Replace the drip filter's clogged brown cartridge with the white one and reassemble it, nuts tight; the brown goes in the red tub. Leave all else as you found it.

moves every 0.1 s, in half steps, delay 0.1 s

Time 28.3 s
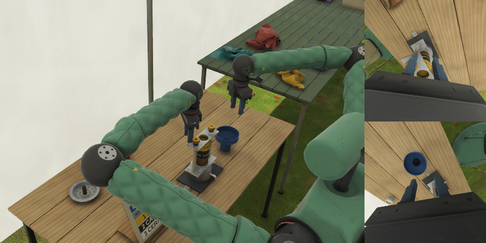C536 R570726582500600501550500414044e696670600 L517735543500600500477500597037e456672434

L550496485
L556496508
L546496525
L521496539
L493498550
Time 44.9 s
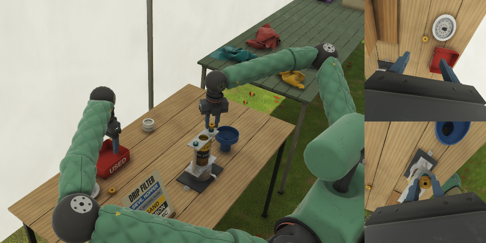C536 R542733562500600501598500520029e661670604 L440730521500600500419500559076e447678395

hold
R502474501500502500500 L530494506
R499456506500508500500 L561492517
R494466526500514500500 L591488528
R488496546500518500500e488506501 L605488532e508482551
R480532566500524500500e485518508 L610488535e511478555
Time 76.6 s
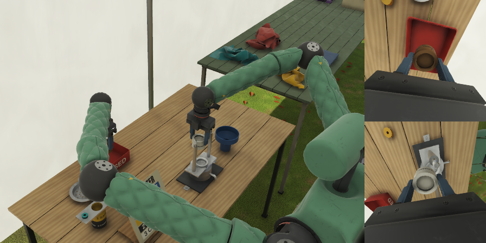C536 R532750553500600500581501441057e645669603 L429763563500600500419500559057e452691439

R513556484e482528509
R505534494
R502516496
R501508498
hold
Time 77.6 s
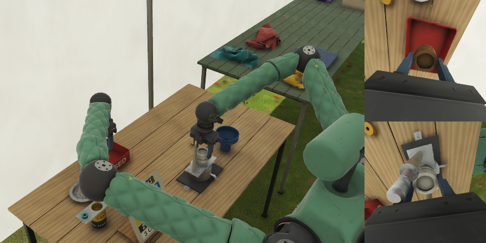C536 R534762550500600500581500441057e643672604 L429763563500600500419500559057e452691439

R501506498 L498514504
R499516497 L496536509
R499520497 L496566507
R500512500 L499578502
R501506498 L502564496
R502502496500500500519 L504540497
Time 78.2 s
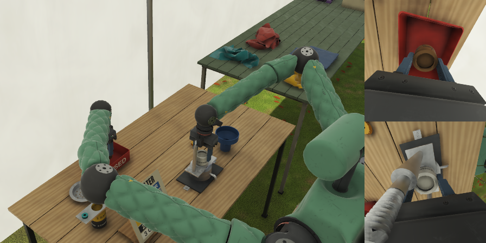C536 R534766550500600500581500441057e642675605 L428778565500600499419500559057e451699441

L504520497
L501512498500500500513
L500502500
hold
L501498498
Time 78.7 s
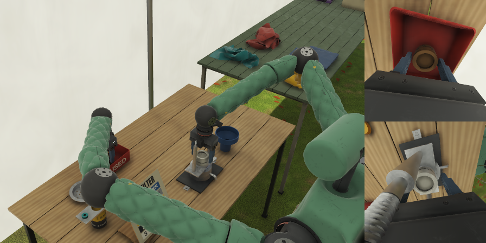C536 R534766550500600500581500441076e642675605 L428782565500600500419500559070e451701442

L501492498
L501476498
R503494499 L502458496
R503478499 L503440486e504480502
R501454498499498502496 L505434471e500474487
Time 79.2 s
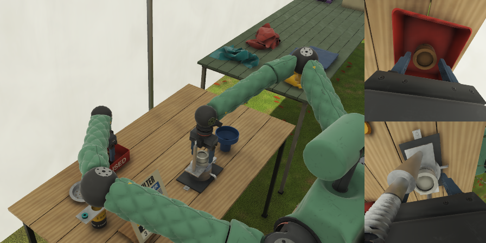C536 R534766550500600500581500441076e642674605 L428777564500600500419500559070e451698440

R500426500500486500500e508478493 L506440443e490476457
R501406503500474500493e511474492 L506458416500500500503e483484431
R499394506500466500500e513476493 L506468398
R499388515500462500495e515476492 L509472393
R496390530500460500500 L511472394
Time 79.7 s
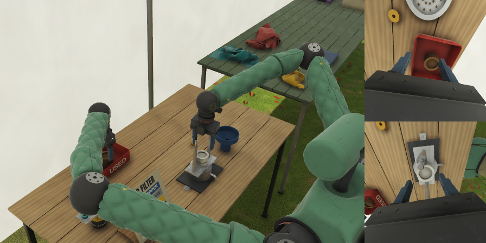C536 R534744551500600499591500458063e648666602 L429765546499600500419499559073e446689418

R496400543500462500496 L512474396
R496424567500462500500 L510474395
R492450588500462500495e510516507 L509472393
R491490598500462500500 L510472395e501496409
R493520604503462499496 L511472394498500499503
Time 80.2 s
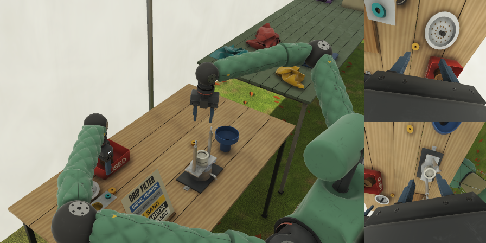C536 R532725567500600499600500491054e654667603 L431759518499600500419499559073e445688390

R493546604503460499500 L512470392
R492560592502462501495 L512472396
R493578581500462500500e490558520 L512474396
R495588569500460500500e487556518 L512478401
R497596555502460501500e485558517 L508498421
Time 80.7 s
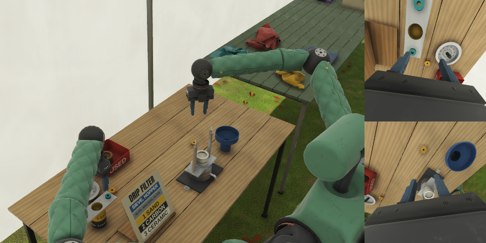C536 R529740591501600499596500527045e655680608 L433753491499600500419500559074e448690362

R498602544502462501500e481560515 L505520449
R499610533500462500500e482560513 L504530473
R499608524500462500500e479558512 L503526490
R502604514502462501500e481556511 L503516499500500500500
R503592508502466501500e482552509 L503508499
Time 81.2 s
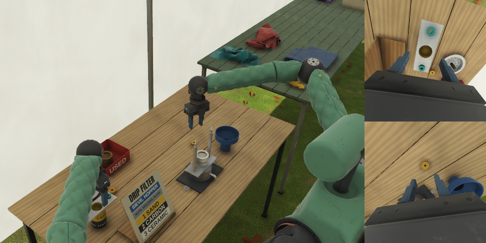C536 R529765600501600499583500555045e654692611 L434758481500600500419500559076e449694356

R503568504499476502500e479540505
R502540501499488502500 L503498499
R503520499
R503510499
R502504501500500500500
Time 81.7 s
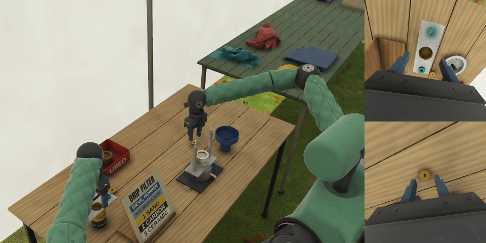C536 R529781601500600499572500569045e652699612 L434759481500600500419500559076e449694355

hold
hold
hold
R501516498 L500516500
R501536498 L500538500
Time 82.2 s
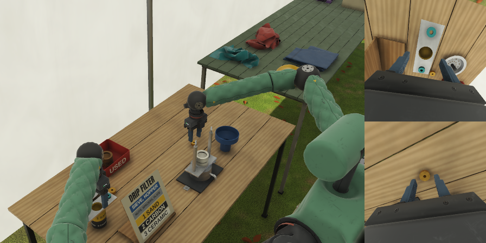C536 R528783601500600499572500569045e652700612 L434760481500600500419500559076e448694356

R501542498 L501566498e491518518
R502530501 L501578498e491520518
R503516499 L503576499e490522520
R503508499500500500460 L504562500e490522520
R503502499500500500460 L503542499e492514521
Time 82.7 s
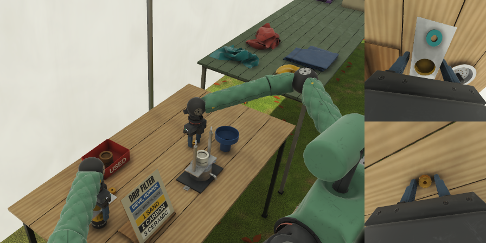C536 R528791601501600499572500569045e651704613 L434779481500600500419500559076e447699357

R503500499500500500460 L503526499
R503498499500500500471 L502510501
L502504501
hold
L503498499
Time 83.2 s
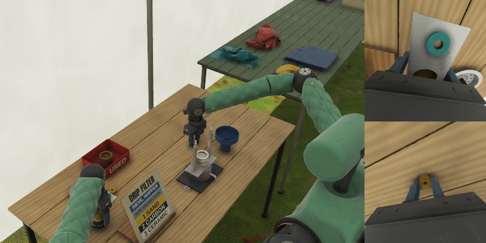C536 R528791601501600499572500569028e651704613 L434784481500600500419500559076e447701358

L503496499500500500460
L503496499500500500460
L503496499500500500460
L502498501500500500460
L502498501500500500490
L502498501500500500490
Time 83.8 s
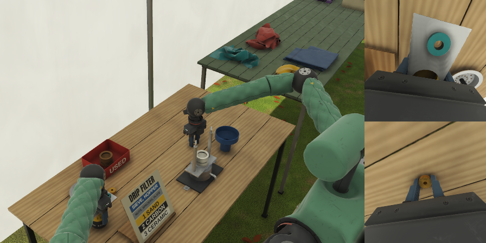C536 R528791601501600499572500569028e651704613 L434784481500600500419500559058e447701358

L503494499500500500490
L504472502
R502494501 L508448506
R502474501501498503500 L527432522
R502446501501494503500 L549434540
R502416505500490500500e498468495 L568444561e488466568
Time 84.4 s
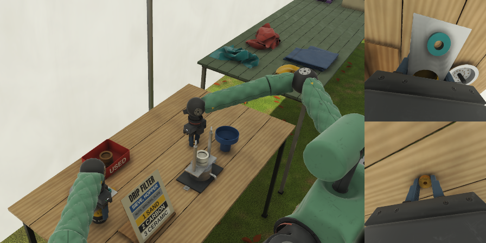C536 R528789601501600500572500570028e651703613 L435776483500600500419500559058e447699358

R503396513500486500500e496460494 L579456571e488464581
R500386518500484500500e497460492 L581464574e489468589
R498382521500484500500e497464492 L583464575e490474591
R500384522500484500500e493464492 L583464575e494472593
R500386522500482500500e493466492 L583464575e497472597
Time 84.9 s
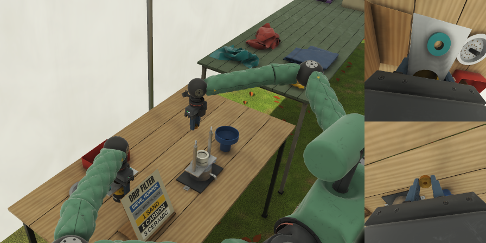C536 R528764605500600500563500578028e654693611 L455766500500600499419500559058e445690376

R500388522502482501500e489468490 L583464575e500474598
R500386522502484501500e487466491 L583464575e505474598
R499396520500486500500e485470490 L581464574e508474600
R498406517500486500500e480474490 L581464574e512474602
R498430513500488500500e481484493 L583466575502500501500e515478604
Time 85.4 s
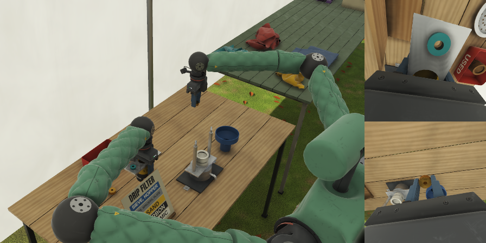C536 R527733611500600500549500587028e655681608 L478757522500600499419500559058e447680404

R501456507 L582464572e519480601
R501476503500498500500 L581464571e523480601
R500484500 L581464574e527480603
R501490498 L580464573e531482600
L581464571e535484600
